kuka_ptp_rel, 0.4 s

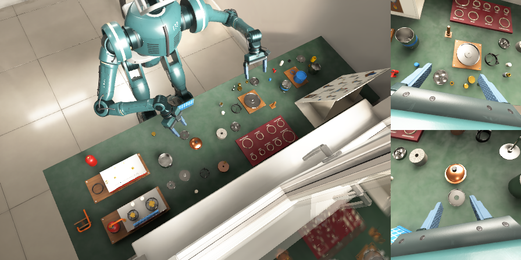R joints 35 34 -45 118 -143 82 25, 477 -99 55, 49 29 -82, 51 -86 0, 64. L joints -16 56 31 124 -119 83 9, 407 429 124, 57 -5 -82, -8 -100 0, 110. Torso joints 316. Base. Camera 915 -411 1299, -29 28 -92, 52 85 9

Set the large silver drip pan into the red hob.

R: PTP_REL {A1 -0.54, A2 -2.56, A3 -2.04, A4 -6.25, A5 -2.55, A6 -4.59, A7 -1.71}
